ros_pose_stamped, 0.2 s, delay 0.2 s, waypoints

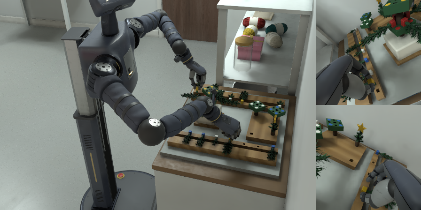R 575 -125 78, 4 27 -96, 99 -15 0, 15, tips 15 25 125, 15 68 126, 7 43 75, -10 40 66, -22 39 60. L 397 215 99, -2 -16 -99, -99 13 0, 1, tips 15 -35 124, 16 -58 125, 6 -44 68, -10 -40 60, -21 -40 54. Base. Camera 559 -1404 1100, -19 81 -56, 98 19 -5
right_pose: {position: {x: 0.5751, y: -0.1251, z: 0.0781}, orientation: {x: -0.750, y: -0.646, z: -0.107, w: 0.091}}
right_gripper: {position: 0.0154}
right_thumb: {thumb_x: 0.0147, thumb_y: 0.0252, thumb_z: 0.1246}
right_index: {index_x: 0.0150, index_y: 0.0681, index_z: 0.1256}
right_middle: {middle_x: 0.0065, middle_y: 0.0431, middle_z: 0.0747}
right_ring: {ring_x: -0.0099, ring_y: 0.0404, ring_z: 0.0659}
right_little: {little_x: -0.0215, little_y: 0.0394, little_z: 0.0595}
left_pose: {position: {x: 0.3968, y: 0.2145, z: 0.0995}, orientation: {x: 0.659, y: -0.748, z: 0.052, w: 0.059}}
left_gripper: {position: 0.0007}
left_thumb: {thumb_x: 0.0153, thumb_y: -0.0351, thumb_z: 0.1238}
left_index: {index_x: 0.0164, index_y: -0.0580, index_z: 0.1254}
left_middle: {middle_x: 0.0064, middle_y: -0.0436, middle_z: 0.0680}
left_ring: {ring_x: -0.0095, ring_y: -0.0399, ring_z: 0.0599}
left_little: {little_x: -0.0210, little_y: -0.0401, little_z: 0.0543}
base: {forward: 0.0000, left: 0.0000, turn_left: 0.000}

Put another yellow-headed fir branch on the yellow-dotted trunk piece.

right_pose: {position: {x: 0.5757, y: -0.1254, z: 0.0776}, orientation: {x: -0.751, y: -0.646, z: -0.107, w: 0.091}}
right_thumb: {thumb_x: 0.0146, thumb_y: 0.0251, thumb_z: 0.1247}
right_index: {index_x: 0.0148, index_y: 0.0683, index_z: 0.1256}
right_middle: {middle_x: 0.0057, middle_y: 0.0431, middle_z: 0.0739}
right_ring: {ring_x: -0.0099, ring_y: 0.0406, ring_z: 0.0658}
right_little: {little_x: -0.0207, little_y: 0.0387, little_z: 0.0587}
left_pose: {position: {x: 0.4356, y: 0.1639, z: 0.1857}, orientation: {x: 0.750, y: -0.657, z: 0.062, w: 0.055}}
left_gripper: {position: 0.0000}
left_thumb: {thumb_x: 0.0161, thumb_y: -0.0455, thumb_z: 0.1208}
left_index: {index_x: 0.0179, index_y: -0.0476, index_z: 0.1217}
left_middle: {middle_x: 0.0064, middle_y: -0.0437, middle_z: 0.0639}
left_ring: {ring_x: -0.0095, ring_y: -0.0408, ring_z: 0.0575}
left_little: {little_x: -0.0211, little_y: -0.0410, little_z: 0.0520}
base: {forward: -0.0002, left: 0.0000, turn_left: 0.000}
